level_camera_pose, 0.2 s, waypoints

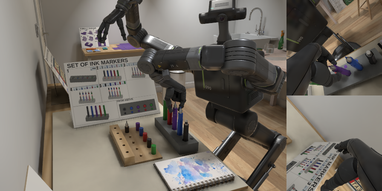R -139 163 1188, 0 100 0, -81 0 -58, 96, tips 15 -12 123, 21 106 124, 4 106 125, -13 107 122, -28 104 102. L 119 396 909, -1 100 -1, -93 -1 -37, 11, tips 15 -29 124, 15 -66 126, 7 -44 65, -10 -41 59, -22 -40 53. Base. Camera 536, -1 35 94, 100 2 0
R465541547500600500419500442096t500500500i500500500m500500500r500500500l500500500 L530599477499600499407499463011t500500500i500500500m500500500r500500500l500500500 B500500500

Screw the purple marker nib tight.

L530599477499600500437499422011t500501500i500501500m499501504r500501505l501501504
